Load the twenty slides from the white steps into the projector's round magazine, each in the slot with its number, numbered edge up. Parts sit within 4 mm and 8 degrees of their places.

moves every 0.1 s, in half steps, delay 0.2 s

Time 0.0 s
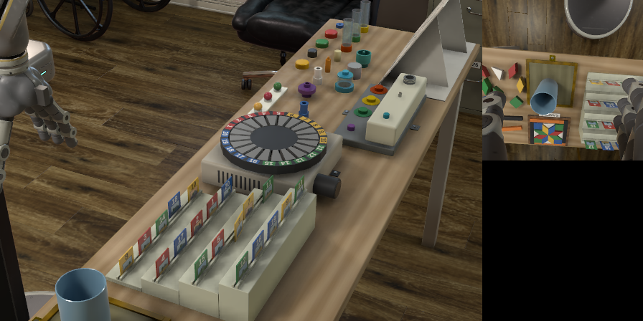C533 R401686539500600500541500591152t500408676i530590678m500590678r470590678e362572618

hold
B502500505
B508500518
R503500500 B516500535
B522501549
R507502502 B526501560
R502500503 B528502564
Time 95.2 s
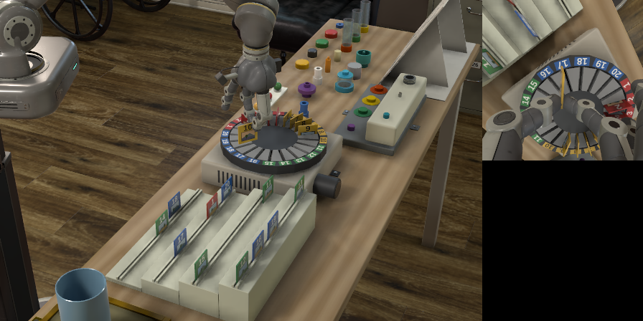C533 R507730652499600504459496591000t500487675i530600675m500508677r470600675e435604682

R581498530504536500500
R581504530502536499500
R579510531502536499500
R576518530504534498500
R561530524504524498500
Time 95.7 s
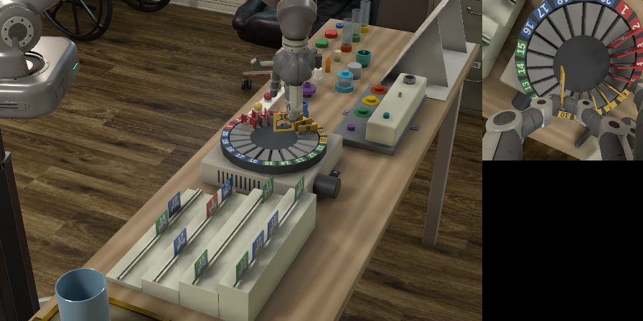C533 R527729660499600506489494599000t500487675i530600675m500508677r470600675e445617682

R541536515502516499500
R520530506
R505522502
R500512500
hold
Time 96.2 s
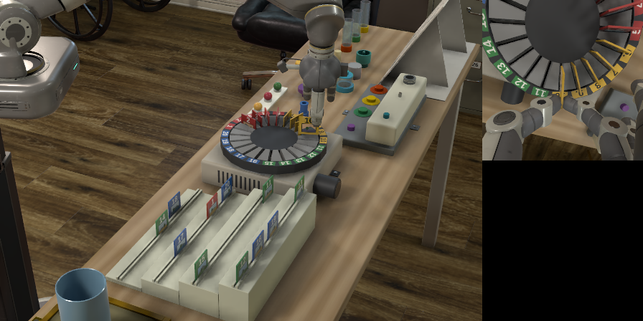C533 R544737666500600507513493599000t500487675i530600675m500508677r470600675e454631679

hold
hold
hold
R500504500498500501500
R500508500
R500510500
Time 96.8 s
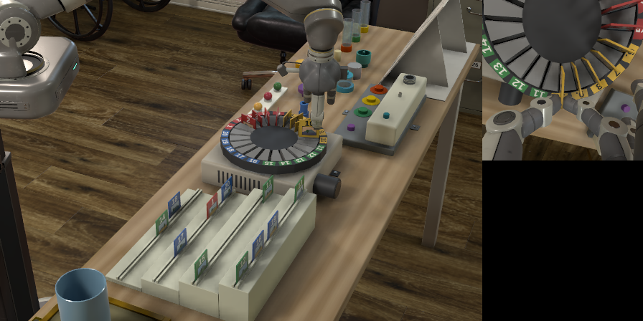C533 R544738666501600507513493599000t500487675i530600675m500508677r470600675e454632679

R500510500
R500510500
R500510500
R498512501
R497512499
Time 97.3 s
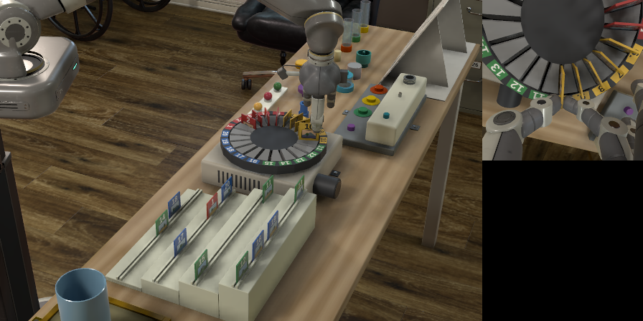C533 R544741666501600507513493599000t500487675i530600675m500508677r470600675e454634680

R499510498
R500510500
R500510500
R500508500
hold
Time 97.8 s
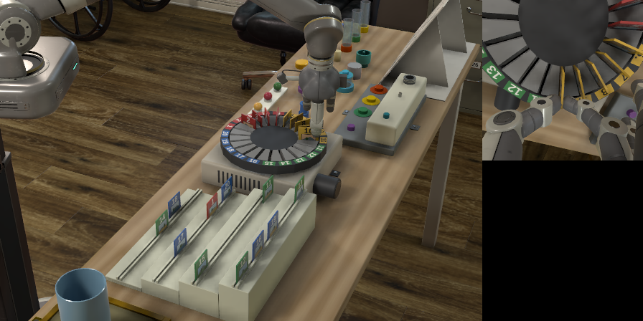C533 R544744666500600507513493599000t500487675i530600675m500508677r470600675e455636680

hold
hold
Rt500505498m500493497
Rt500501500m500499500
Rt500498500m500501500
Rt500497500m500502500
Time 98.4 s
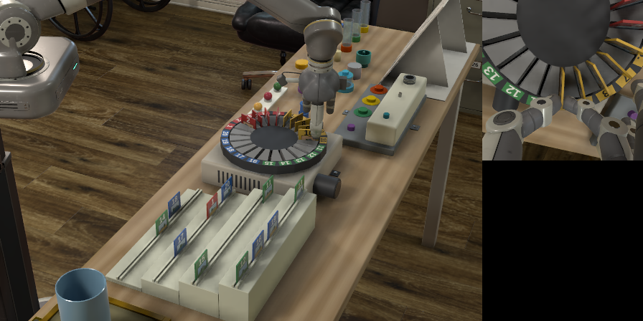C533 R544745666501600507513493599000t500487675i530600675m500508677r470600675e455636680

hold
hold
R500498500i500503498m500502500r500503498
R499492498i500514491m500503500r500514491
R499484498i500515490r500519488
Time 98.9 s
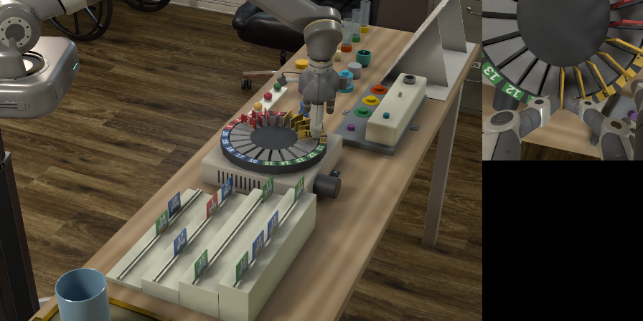C533 R544745666501600507513493599003t500484675i530600675m500511677r470600675e455636680

R499476498t500499501i500516489r500516489
R493472488500494500500t500497501i500513490m500503501r500512491
R482472473498482501500i500510492r500507494
R476476460498472501500r500505495
R471484454498466501500
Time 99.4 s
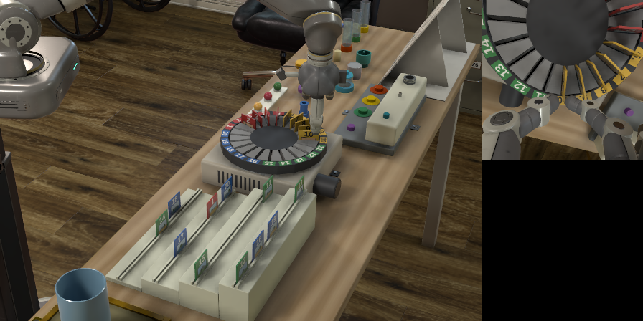C533 R543740664501600506509494599008t500483676i530620661m500515678r470621660e454633680

R470490452497464499500m500501500r500505496
R470492452497464499500i500501499r500503497
R470494452497464499500
R469498450498466501500r500504496
R470498452498466501500r500503497e494474481
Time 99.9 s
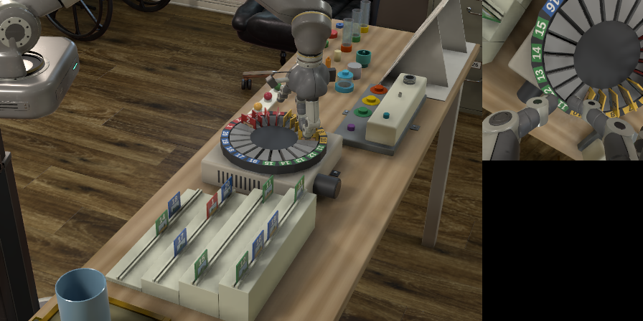C533 R535736652499600504476496597011t500481676i530624657m500516678r470621660e451624678

R470500452497464499500r500503497
R471500454499464498500r500503497
R470502452499466498500r500503497
R470504452497466499500r500507494
R468506453497464499500
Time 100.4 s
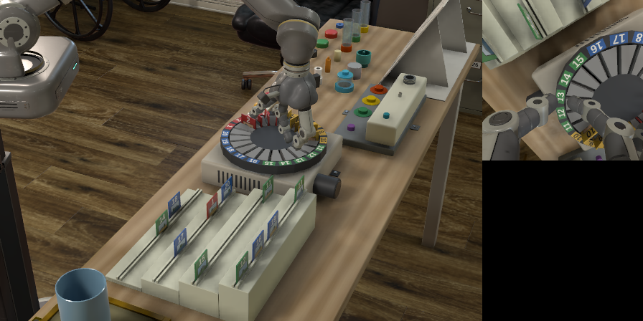C533 R526736638499600503444497583012t500481676i530625657m500516678r470618663e450618673

R471506454497464499500r500508493
R470510452497464499500r500503497
R471514454497466499500
R473516457497470499500
R479518468498478501500
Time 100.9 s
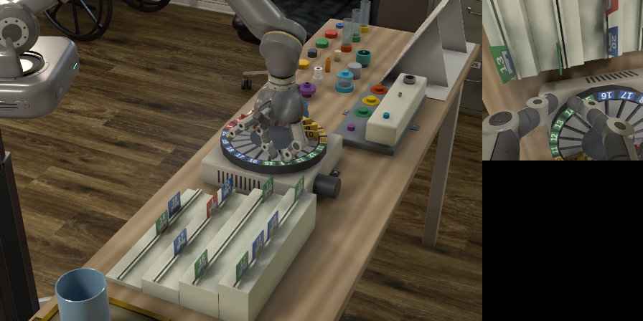C533 R518738625500600501419500559012t500481676i530625657m500516678r470625657e449613667

R488520481500490500500
R495516493500496500500
hold
hold
hold
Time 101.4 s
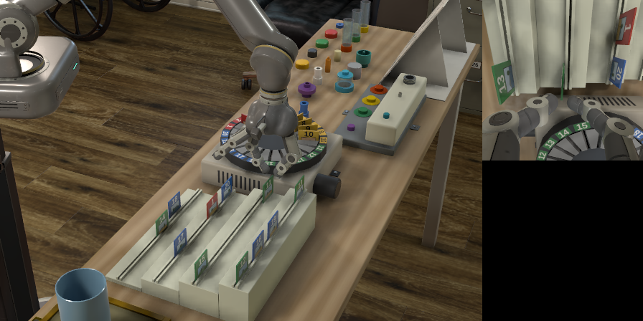C533 R514743619500600500412500547012t500481676i530625657m500516678r470625657e450613664

hold
R502508499500502500500
R502518499
R500522500
R499520498t500504500m500495500
R499514498t500505500m500494500
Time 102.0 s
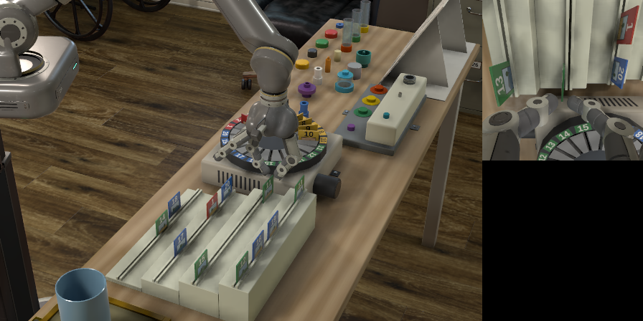C533 R514744619500600500412500547012t500481676i530625657m500516678r470625657e451615664

R500506500t500505500
R500502500t500505500m500494500
Rt500505500m500495500
Rt500501500m500498499
Rt500504498i500497502m500492496r500497502
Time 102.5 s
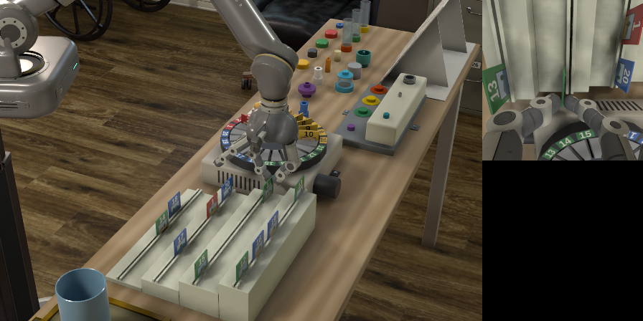C533 R515748618500600500412500548001t500486676i530625657m500511679r470625657e452617663

R500498500t500508495i500493506m500485492r500493506
R501486502t500511495i500493506m500482491r500493506
R502472504500504500500i500492506r500492506
R507468512500516500500i500492506r500492506
R514470522501528502500i500492506r500492506
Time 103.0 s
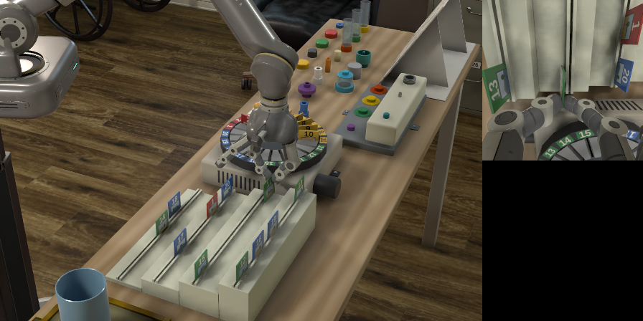C533 R515746619500600500412500547000t500488675i530619661m500509678r470619661e451616664

R520476531503532501500i500492505r500492505
R523482532503534501500i500492505r500492505
R522484530503536501500i500492505r500492505
R522486530502538499500i500492505r500492505
R523488532500536500500i500492504r500492504
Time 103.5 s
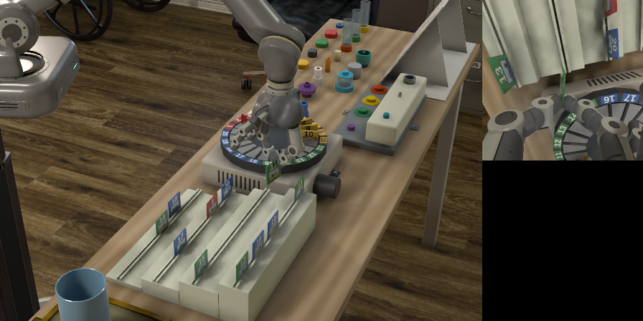C533 R519739625500600501427499568000t500488675i530607670m500509678r470607670e450614667

R523490533501536502500
R523490532503536501500
R522492530503536501500i500497501r500497501
R521492532503536501500
R522492534502536499500
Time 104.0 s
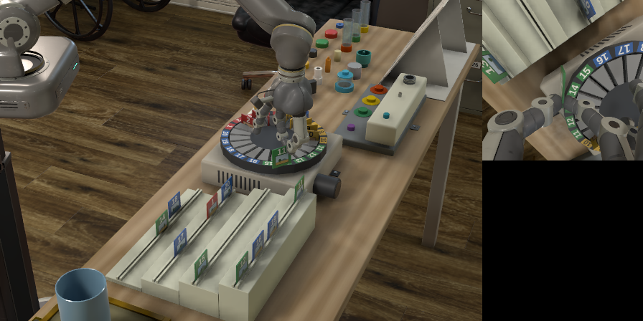C533 R525736634500600503455498589000t500488675i530597675m500509678r470597675e450617672

R523494533502536499500
R523494532503536501500
R523496532503536501500
R523498533502536499500
R522498534502536499500
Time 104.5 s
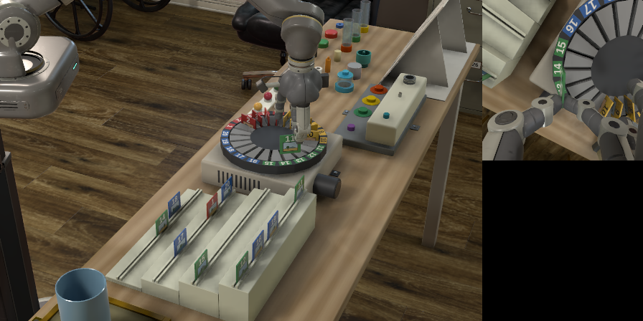C533 R531734643501600505489495599000t500488675i530595676m500509678r470595676e450620675

R521498532503536501500
R523500532503536501500
R524504531502534499500
R523510532502532499500
R518518531502526499500
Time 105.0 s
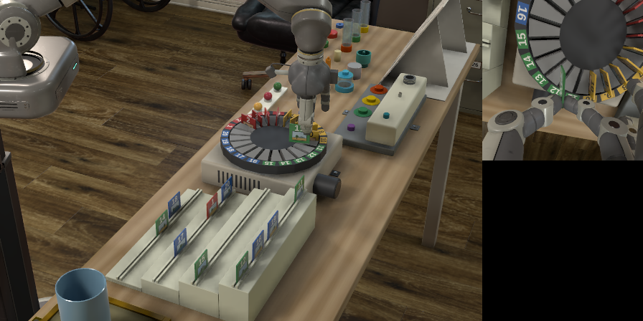C533 R538733652502600506525494597000t500488675i530595676m500509678r470595676e451624678

R512522519502514499500
R504520505
hold
R499502498500500500500
hold
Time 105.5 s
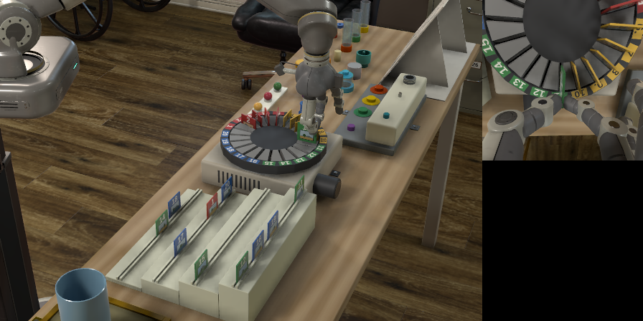C533 R542738658503600506543493590000t500488675i530595676m500509678r470595676e453629680

R500500500
hold
R500502500502498499500
R499504498503498497500
R499508498
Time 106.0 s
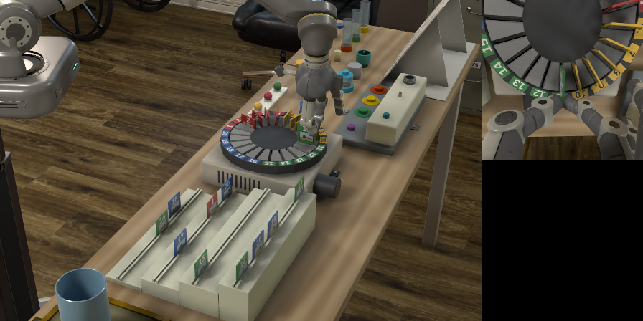C533 R542738658503600507543493590000t500488675i530595676m500509678r470595676e453630680

R498510501
R498512501
R500510500
R500510500
R500510500
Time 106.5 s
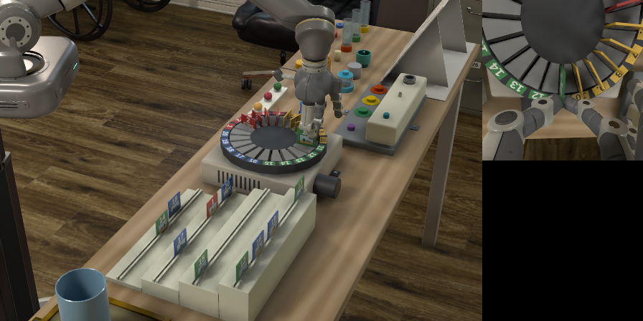C533 R542741658505600508542491590000t500488675i530595676m500509678r470595676e453630680

R500512500
R500512500
R499510498
R499508498
R500506500
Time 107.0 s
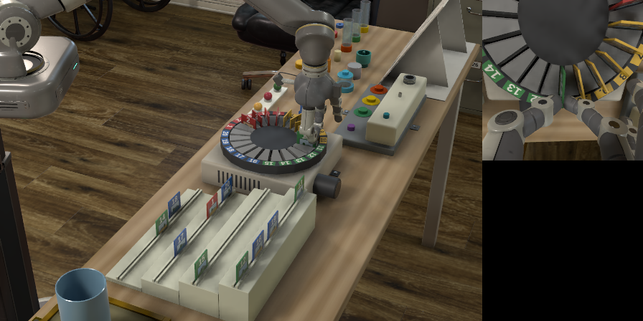C533 R542744658505600508542491590000t500488675i530595676m500509678r470595676e454632680

hold
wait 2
Rt500505498m500491496
Rt500501500m500499500
Rt500498500m500501500
Rt500497500m500502500
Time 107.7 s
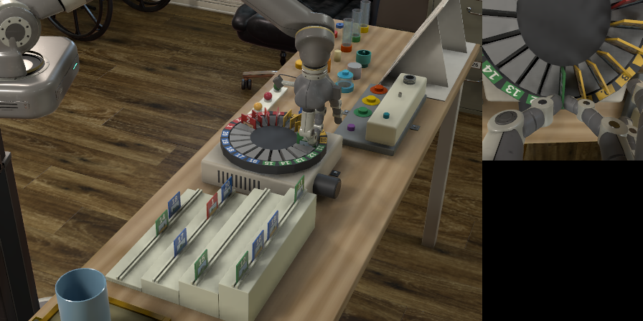C533 R542745658505600508542491590000t500488675i530595676m500509678r470595676e454633680

Rt500497499m500502499
Rt500498500
Ri500504498m500502500r500504498
Ri500515492m500502500r500515492
R497498499t500499500i500520489r500520489
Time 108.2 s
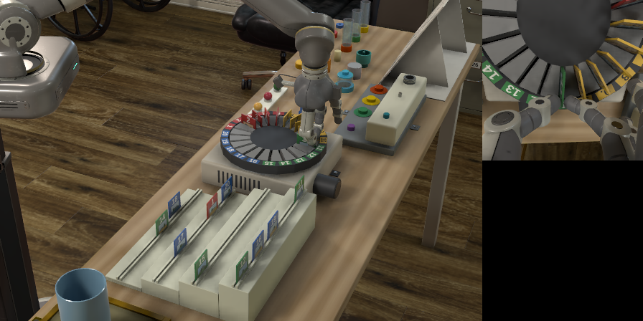C533 R542745658505600508542491590004t500485675i530595676m500512678r470595676e454633680

R497492499i500519488r500519488
R499484498i500514490r500515489
R499478498i500510492r500510492
R489476490500494500500t500497500m500503500
R472476475500486500500i500504497r500503497
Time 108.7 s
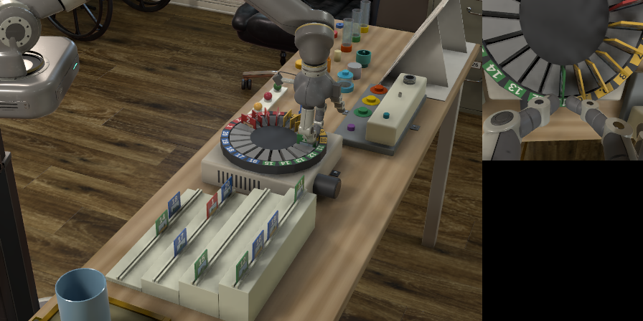C533 R542743658505600508542491590007t500484675i530619662m500514678r470619661e453631680

R461480465500478500500i500502498r500502498
R454488459498470501500
R453496457497466499500
R453498457497466499500
R451500458496466502500
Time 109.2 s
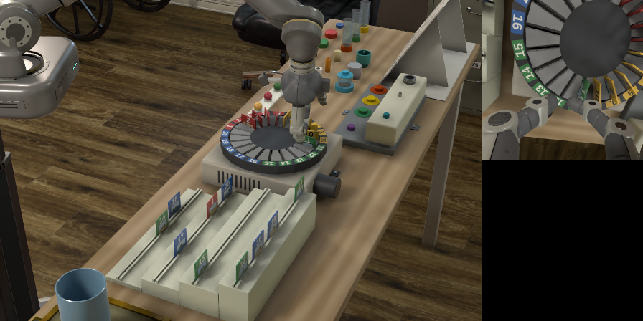C533 R532738650504600508523492597012t500481676i530624657m500517678r470624657e450623679

R451502458496464502500
R453502457498464501500
R453502457497466499500e491474480
R451504458497466499500
R451506458498464501500
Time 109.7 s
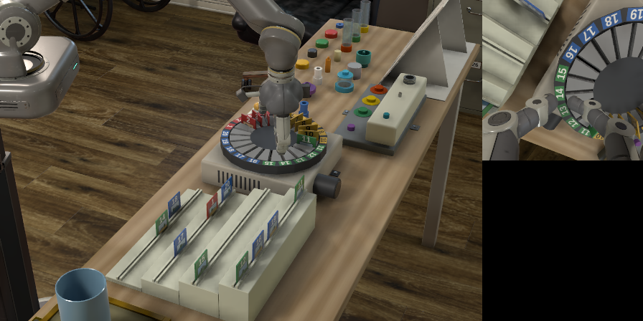C533 R519738638502600507489494599012t500481676i530624657m500517678r470624657e447615676

R453506457496464502500
R454506459496464500500
R452506460497466499500
R451508458497466499500
R453508457498464501500
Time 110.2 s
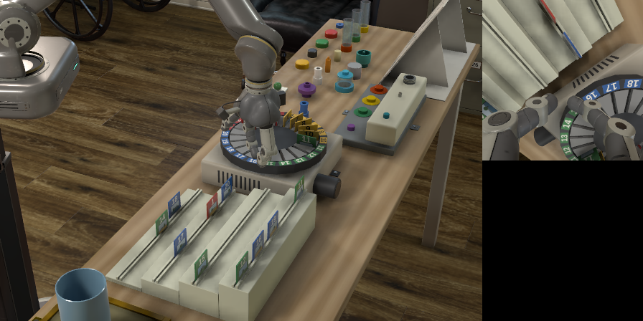C533 R505740626501600504455496589012t500481676i530624657m500517678r470624657e444609671

R453510457498464501500
R453510457497466499500
R452510460496466500500
R452512460496464500500
R454514459498464501500
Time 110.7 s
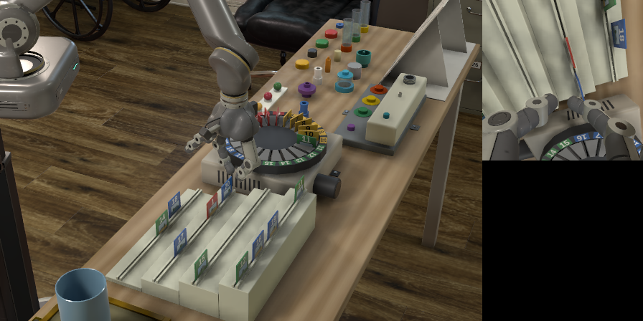C533 R492742614500600502428499569012t500481676i530624657m500517678r470624657e443605664

R454516459498468501500
R457520462497474499500
R468520472497482499500
R483518486
R493514494
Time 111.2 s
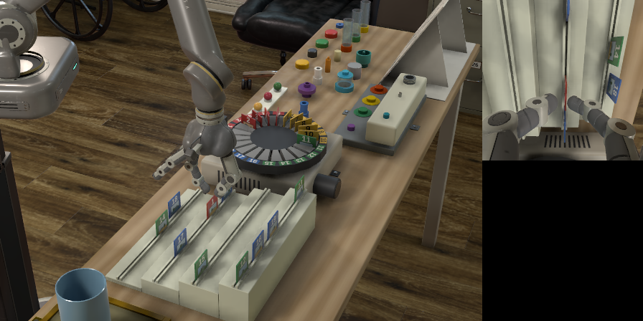C533 R479747603500600500411500545012t500481676i530624657m500517678r470624657e443602656

R497506499501500502500
hold
R500500500500500500500
hold
R500500500
R500504500
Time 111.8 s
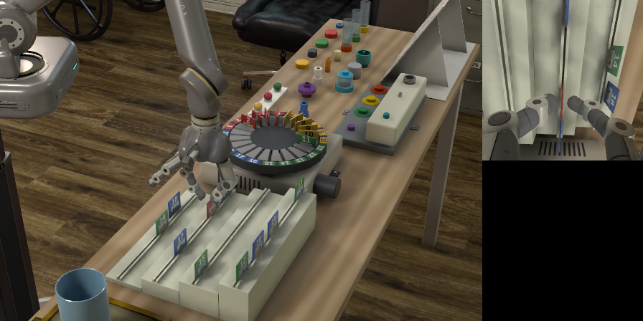C533 R478750602500600500410500543012t500481676i530624657m500517678r470624657e444603654

R500514500
R500520500
R500520500
R500516500t500504500m500496500
R500510500
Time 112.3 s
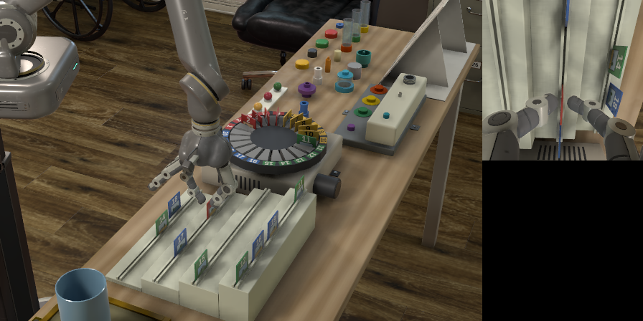C533 R478753602500600500410500543012t500481676i530624657m500517678r470624657e446605653

Rt500504500m500496500
Rt500504500m500496500
R500500500t500504500m500496500
Rt500504500m500496500
Rt500501500m500499500
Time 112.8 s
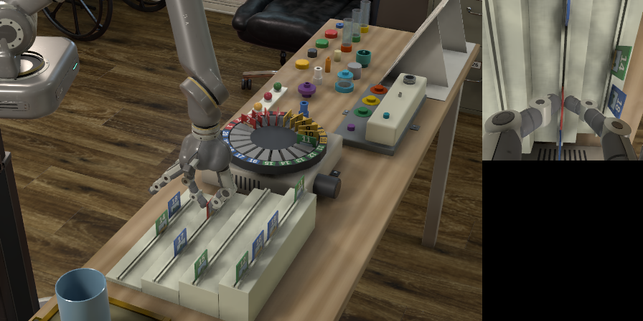C533 R478755602500600500410500543003t500486676i530624657m500512678r470624657e447606652

R500492500t500503498i500498502m500494497r500499502
R500480500t500507497i500494505m500487494r500494505
R499460503500502500500t500510495i500493506m500483492r500493506
R501438508500508500500i500492506r500490508
R504432518500518500500t500510496i500492506r500493505
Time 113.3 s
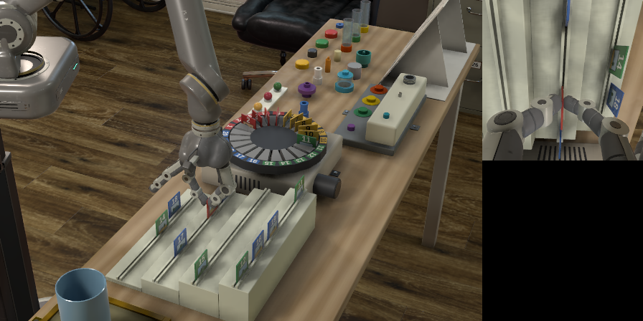C533 R478752602500600500410500543000t500488675i530621660m500509677r470620661e446605653

R504440529501528502500i500492506r500496503
R508450538503532501500i500492505r500498501
R512460547503534501500i500492505
R511468554501536502500i500492505
R510474559501534502500i500492505r500503498
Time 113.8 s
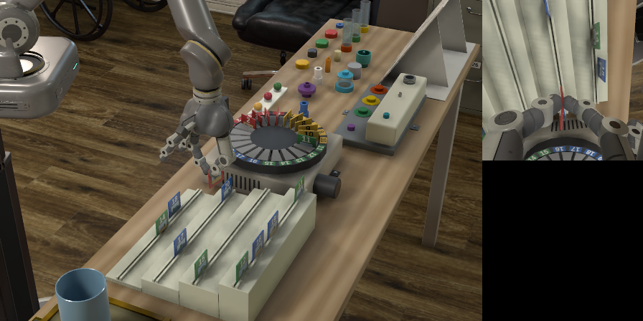C533 R480735610500600501422500563000t500488675i530609669m500509677r470606671e436596661

R511480561503534501500i500492504
R511484561503534501500
R513488560503534501500i500495502
R512492562503534501500i500496502
R512494562503534501500
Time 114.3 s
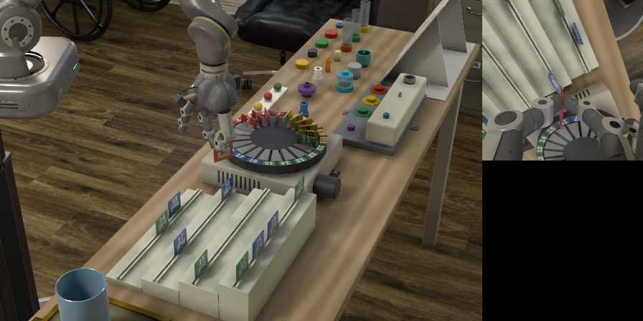C533 R483729626500600502447498585000t500488675i530598675m500509677r470605672e429593673

R512496562503534501500
R513498564503534501500
R513502564502534499500
R512504562502534499500
R512504562503534501500
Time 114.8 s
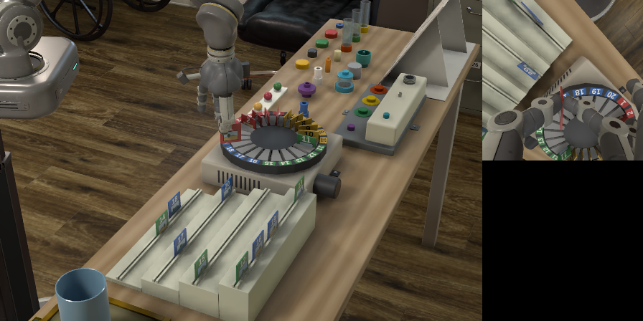C533 R486728644501600504478496598000t500488675i530595676m500509677r470605672e424594682

R512504562503534501500
R512506562503534501500
R512510562503534501500
R512512562503534501500
R512514562502534499500
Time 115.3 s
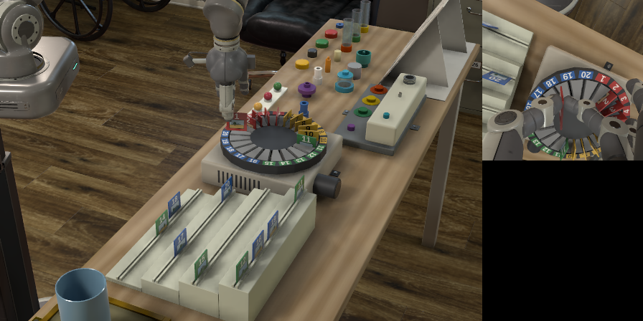C533 R490729662502600505512495599000t500488675i530594676m500509677r470605672e420597691

R511516561502534499500
R509520555503528501500
R509524546503518501500
R507526530502508499500
R501522513
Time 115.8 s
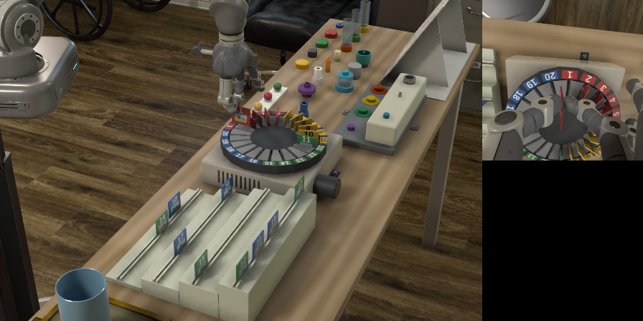C533 R493734678503600506541493591000t500488675i530594676m500509677r470605672e419602700

R501514502500500500500
hold
hold
hold
R497500499
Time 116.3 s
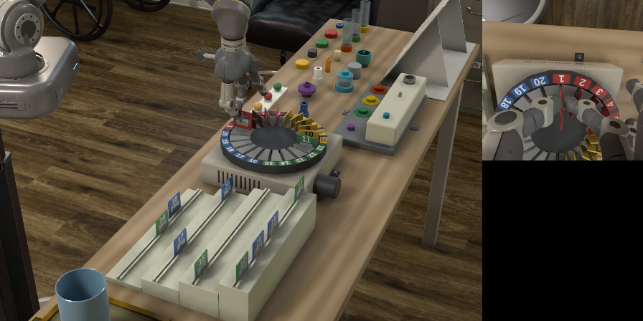C533 R493738681503600506543493590000t500488675i530594676m500509677r470605672e420606702

R500504500498500496500
R501508502497500493500
R498510501
R499510498
R501512497
R502512499
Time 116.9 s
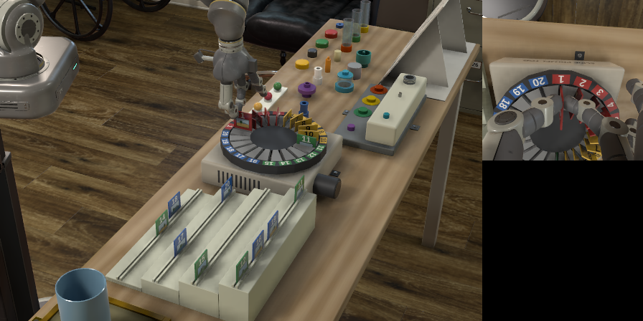C533 R493740682506600505543493590000t500488675i530594676m500509677r470605672e419606703

R500510500
R500510500
R500510500
R500510500
R500510500
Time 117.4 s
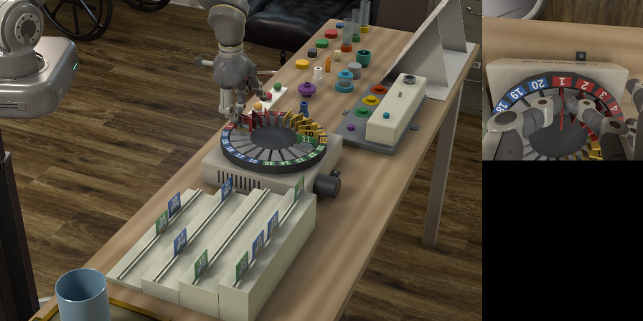C533 R493743681506600505543493590000t500488675i530594676m500509677r470605672e421608704

R500510500
hold
R498502501
hold
hold
